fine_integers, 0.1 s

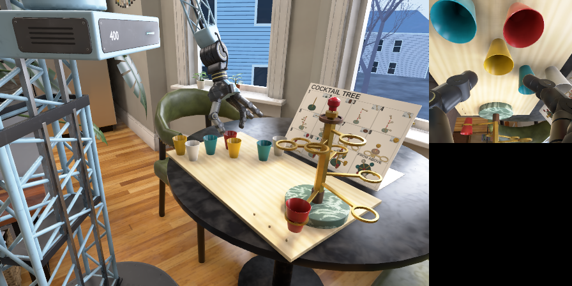R 393 438 137, 28 -26 -93, 76 64 5, 67, tips 0 -46 175, 30 125 157, 0 44 178, -30 125 157. Base. Camera 452 -563 513, -11 91 -41, 99 12 -1
39262,43760,13712,11785,25035,-1718,6707,0,-4619,17527,3034,12482,15680,0,4417,17776,-3034,12494,15668,0,0,0

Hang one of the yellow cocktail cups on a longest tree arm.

39488,43480,12977,11775,25040,-1722,6806,0,-4657,17532,3034,12488,15674,0,4447,17780,-3034,12451,15648,-4,-12,-3
